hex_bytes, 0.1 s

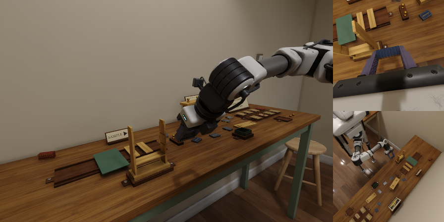R 54 192 460, -32 75 59, 87 -1 49, 51. Base. Camera 1142, -1 25 97, 100 4 0

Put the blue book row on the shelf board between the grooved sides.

7D66D781680C7FB7F6A11800800800
